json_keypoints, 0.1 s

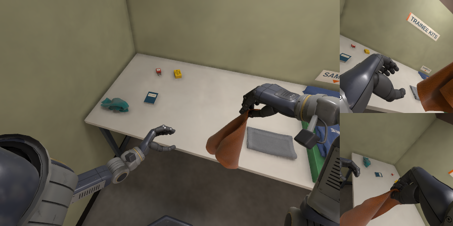R 463 -96 487, 20 28 -94, 55 76 35, 0, tips 14 39 126, 22 53 127, 4 52 126, -12 47 122, -28 49 109. L 423 118 272, 41 -87 -26, -90 -35 -25, 49, tips 14 -15 124, 21 -79 126, 4 -79 125, -13 -79 122, -27 -82 109. Base. Head 18 52. Camera 104 24 873, 58 19 -79, 31 -95 0
{"right": {"points": [438.8, -129.7, 599.9, 457.7, -103.5, 483.9, 468.7, -88.3, 490.8], "thumb": [14.0, 38.6, 125.8], "index": [21.8, 53.1, 126.5], "middle": [4.1, 52.0, 125.7], "ring": [-12.3, 46.9, 121.7], "little": [-27.6, 48.7, 109.4]}, "left": {"points": [373.8, 223.1, 303.3, 391.8, 106.3, 263.0, 454.2, 130.4, 280.2], "thumb": [14.5, -14.8, 124.3], "index": [20.7, -78.9, 125.7], "middle": [4.0, -78.8, 125.4], "ring": [-12.9, -79.4, 121.8], "little": [-27.4, -81.6, 109.4]}, "base": [0.0, 0.0, 0.000], "head": [0.315, 0.909]}

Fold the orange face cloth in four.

{"right": {"points": [434.9, -127.1, 598.5, 456.9, -104.2, 482.4, 470.0, -90.3, 489.4], "thumb": [19.0, 73.0, 109.9], "index": [19.3, 33.2, 118.1], "middle": [4.7, 43.6, 121.3], "ring": [-12.3, 46.4, 121.7], "little": [-27.5, 48.7, 109.4]}, "left": {"points": [373.7, 223.1, 303.2, 391.7, 106.2, 263.0, 454.3, 130.4, 280.3], "thumb": [14.6, -14.6, 124.3], "index": [20.7, -78.3, 125.7], "middle": [4.1, -78.2, 125.3], "ring": [-12.8, -78.9, 121.8], "little": [-27.3, -81.7, 109.4]}}
